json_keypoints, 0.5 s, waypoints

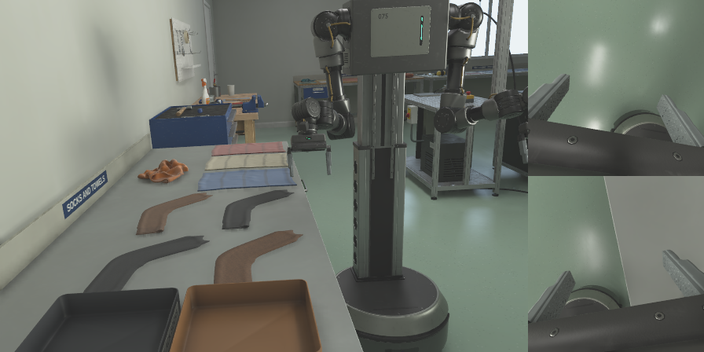R 426 -372 939, 42 0 -91, 0 -100 0, 110. L 425 390 939, 43 0 -90, 0 -100 0, 110. Base. Camera 1797 -526 1321, -96 0 -27, 2 100 -5
{"right": {"points": [374.9, -371.6, 1047.5, 425.6, -306.8, 938.6, 426.0, -436.8, 939.0]}, "left": {"points": [374.0, 389.9, 1047.7, 425.2, 324.5, 939.4, 425.2, 454.5, 939.0]}, "base": [0.0, 0.0, 0.000]}

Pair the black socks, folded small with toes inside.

{"right": {"points": [375.3, -371.5, 1047.3, 425.9, -306.7, 938.4, 426.4, -436.7, 938.8]}, "left": {"points": [374.4, 389.9, 1047.5, 425.5, 324.5, 939.2, 425.6, 454.5, 938.8]}, "base": [145.7, -0.1, -0.002]}
